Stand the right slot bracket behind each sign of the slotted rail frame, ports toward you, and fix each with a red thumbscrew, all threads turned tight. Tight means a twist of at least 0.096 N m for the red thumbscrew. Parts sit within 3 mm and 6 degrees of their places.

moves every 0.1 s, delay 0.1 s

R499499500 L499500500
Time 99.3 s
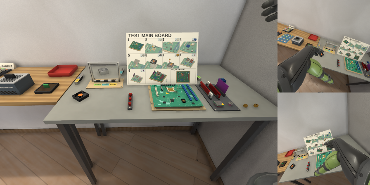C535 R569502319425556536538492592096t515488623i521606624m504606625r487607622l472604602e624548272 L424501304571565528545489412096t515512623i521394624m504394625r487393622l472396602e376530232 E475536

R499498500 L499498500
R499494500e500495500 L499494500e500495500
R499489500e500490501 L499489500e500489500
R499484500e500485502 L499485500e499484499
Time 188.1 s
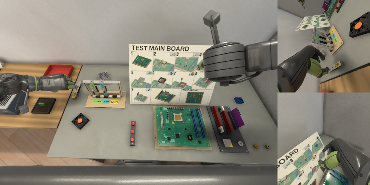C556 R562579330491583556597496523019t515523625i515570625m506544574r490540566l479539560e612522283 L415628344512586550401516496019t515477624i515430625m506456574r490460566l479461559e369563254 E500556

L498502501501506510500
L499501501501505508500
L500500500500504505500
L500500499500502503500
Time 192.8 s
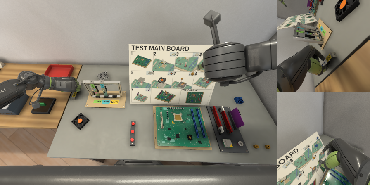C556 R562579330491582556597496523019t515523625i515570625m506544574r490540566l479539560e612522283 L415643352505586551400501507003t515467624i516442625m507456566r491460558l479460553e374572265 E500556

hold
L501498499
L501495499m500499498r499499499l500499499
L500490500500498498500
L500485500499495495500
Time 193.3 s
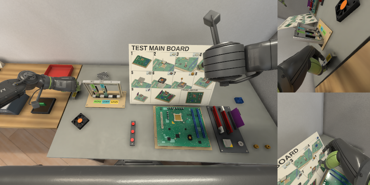C556 R562579330491583556597496523019t515523625i515570625m506544574r490540566l479539560e612522282 L415641352505586550400502506003t515467624i516442625m507455564r490459557l478458551e374571265 E500556

L500485500498491491500m500500499r500499499
L501486500498488488500
L501486500498487487500
L501485501498487487500
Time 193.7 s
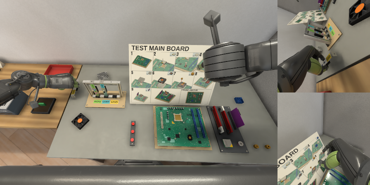C556 R562579330491583556597496523019t515523625i515570625m506544574r490540566l479539560e612522283 L415636352510587549402516492003t515467624i516442625m507455563r490458556l478458551e373570262 E500556

L502485502498486487500
L502486502498486487500
L504485503498487486500
L504485503498487486500
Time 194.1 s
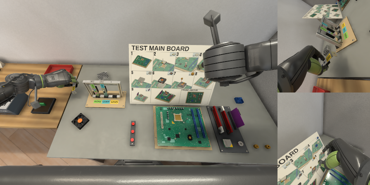C556 R562579330491583556597496523019t515523625i515570625m506544574r490540566l479539560e612522283 L416630353517586548410534472003t515467624i516442625m507455563r490458556l478458551e371569259 E500556

L505485504498487487500
L505485505498487487500
L507485506498487487500
L508484507498486487500
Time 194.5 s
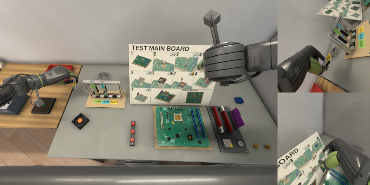C556 R562579330491583556597496523019t515523625i515570625m506544574r490540566l479539560e612522283 L418623356526583549428550452003t515467624i516442625m507455563r490458556l478458551e370569255 E500556

L509484508498486487500
L510484508498487487500
L512484509498487487500
L513483510498487487500t503486495r500499499
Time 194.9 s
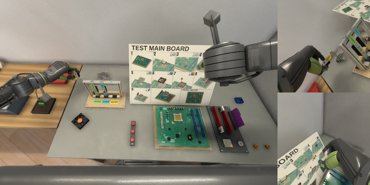C556 R562579330491583556597496523019t515523625i515570625m506544574r490540566l479539560e612522283 L422618360531580551447559439003t515467624i516442625m507455563r490458556l478458551e370569255 E500556

L514482511498487487500
L516483511498486487500
L517483511498486487500
L517483511498487487500
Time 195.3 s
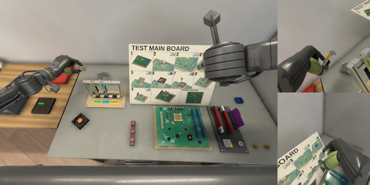C556 R562579330491583556597496523019t515523625i515570625m506544574r490540566l479539560e612522283 L428611365535576555473564429003t517466624i516442625m507455563r490457556l478458551e372573255 E500556

L517482511499487487500
L518483510498486487500
L518483508498486487500
L518482508498487487500
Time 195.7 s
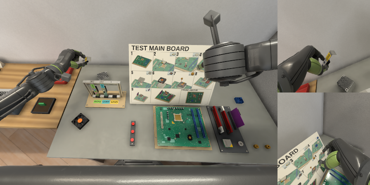C556 R562579330491583556597496523019t515523625i515570625m506544574r490540566l479539560e612522283 L436604369538571559500564423003t517466624i516442625m507455563r490457556l478458551e375581258 E500556

L517483507498487487500t501487496e519528511
L517483506498486486500e522529513
L517484505498486487500
L516482505498487487500
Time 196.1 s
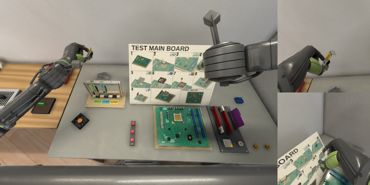C556 R562579330491583556597496523019t515523625i515570625m506544574r490540566l479539560e612521283 L443597373540565565528558424003t517467624i516442625m507455563r490457556l478458551e383591262 E500556

L516483504498487487500
L515484503498486487500
L515483503498486487500
L514483503498487487500
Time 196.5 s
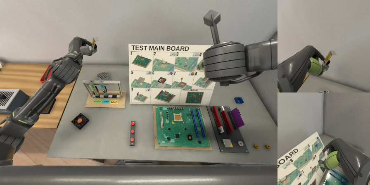C556 R562579330491583556597496523019t515523625i515570625m506544574r490540566l479539560e612521282 L449590375539560570553548430003t516467624i516442625m507455563r490457556l478458551e394601270 E500556

L514483502498487487500
L513484501497486487500e533508523
L513484501497486487500
L512484502498487487500
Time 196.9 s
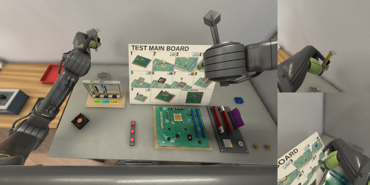C556 R562579330491582556597496523019t515523625i515570625m506544574r490540566l479539560e612521282 L455582376535555576576530443003t516467624i516442625m507455563r490457556l478458551e412607281 E500556

L512485501498487487500
L511485501498487487500
L511484501498486487500
L510485501497487487500
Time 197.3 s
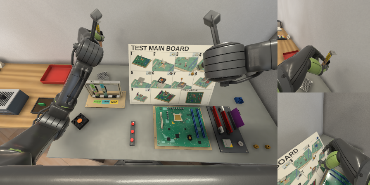C556 R562579330490583556597496523019t515523625i515570625m506544574r490540566l479539560e612521282 L460576377530551580590512459003t516467624i516442625m507455563r490457556l478458551e428607290 E500556

L508487500497488488500
L506489500498490490500
L504492499499493493500e514492510
L502495499500495496500
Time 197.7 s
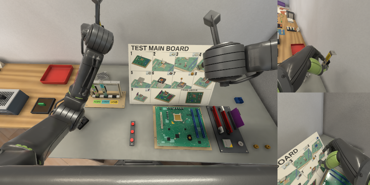C556 R562579330490582556597496523019t515523625i515570625m506544574r490540566l479539560e611521282 L463571378525550583596497472003t516467624i516442625m507455563r490457556l478458551e438604295 E500556

hold
hold
hold
L499498499
hold
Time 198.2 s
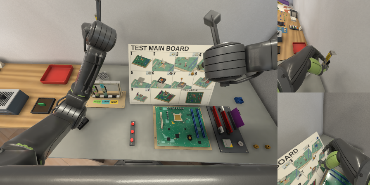C556 R562579330490582556597496523019t515523625i515570625m506544574r490540566l479539560e612521282 L463571378524550583597496474003t516467624i516442625m507455563r490457556l478458551e439603296 E500556

B494496504
B485488511
L500498496500500500500 B474479519
B465472525
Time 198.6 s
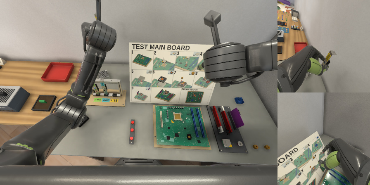C556 R562579329491583555597495523019t515523625i515570625m506544574r490540566l479539560e613521281 L463572377525550583597495474003t516467624i516442625m507455563r490457556l478458551e440603295 E500556

B457466530
L503497497 B453463533
B451461535
B452461535
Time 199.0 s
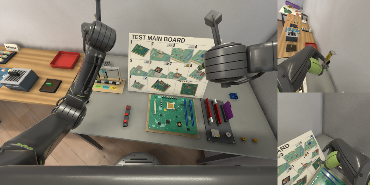C556 R562579329490582556597496523019t515523625i515570625m506544574r490540566l479539560e611521284 L463570377525550583597496474003t516467624i516442625m507455563r490457556l478458551e438603300 E500556

B455464533
B461469529
B469475523
B478483516
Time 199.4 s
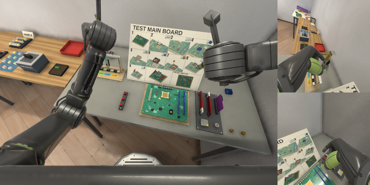C556 R561579330490582556597496523019t515523625i515570625m506544574r490540566l479539560e610522284 L463571379524550583597496474003t516467624i516442625m507455563r490457556l478458551e438603299 E500556

B488491508
hold
hold
hold
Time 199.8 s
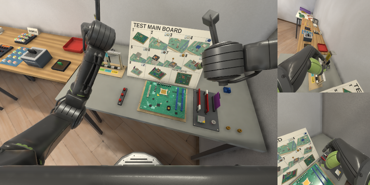C556 R561579330490582556597496523019t515523625i515570625m506544574r490540566l479539560e611521283 L462571378524550583597495474003t516467624i516442625m507455563r490457556l478458551e439603296 E500556

hold
Lt500487496
hold
hold
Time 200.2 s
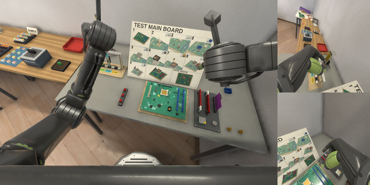C556 R562579330490582556597496523019t515523625i515570625m506544574r490540566l479539560e612521282 L463571378524550583597496474003t516467624i516442625m507455563r490457556l478458551e439603296 E500556

hold
hold
L499500499
L499505498
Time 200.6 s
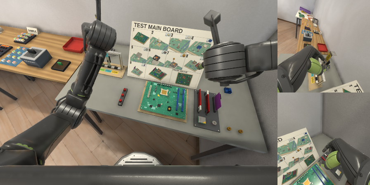C556 R562579330490583556597496523019t515523625i515570625m506544574r490540566l479539560e612521282 L463571378524550583597495474003t515467624i516442625m507455563r490457556l478458551e439603296 E500556

L499512498
L498524499
L498537500
L499547501e484516479
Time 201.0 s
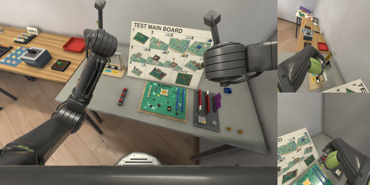C556 R562579330490582556597496523019t515523625i515570625m506544574r490540566l479539560e612521282 L463579378524550583597496474003t515467624i516442625m507455563r490457556l478458551e438606293 E500556

L499552502501500501500e478512481
L498554504e484512481
L499554506e494512482
L500548509e500509487
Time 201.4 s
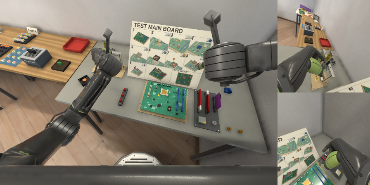C556 R562579330490583556597496523019t515523625i515570625m506544574r490540566l479539560e612521282 L463602380524550583597497474003t515467624i516442625m507455563r490457556l478458551e432613284 E500556

L502542511e504506493
L503534512e506502499
L502525512
L501515511
